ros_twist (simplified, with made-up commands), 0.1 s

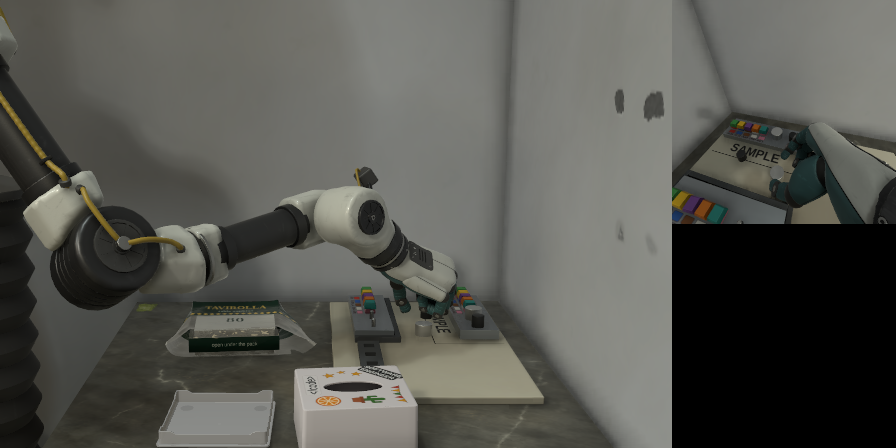R 574 -433 57, 42 39 -82, 68 -73 0, 19, tips 15 23 125, 15 70 125, 6 43 74, -10 40 66, -21 39 60. Camera -384 -1154 411, 72 67 -19, 68 -73 1

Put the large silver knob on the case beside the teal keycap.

twist: {linear: {x: -0.005, y: -0.004, z: -0.020}, angular: {x: 0.00, y: 0.00, z: 0.00}}
gripper: {position: 0.019}
thumb: {thumb_x: 0.000, thumb_y: 0.000, thumb_z: 0.000}
index: {index_x: 0.000, index_y: 0.000, index_z: 0.000}
middle: {middle_x: 0.000, middle_y: 0.000, middle_z: 0.000}
ring: {ring_x: 0.000, ring_y: 0.000, ring_z: 0.000}
little: {little_x: 0.000, little_y: 0.000, little_z: 0.000}
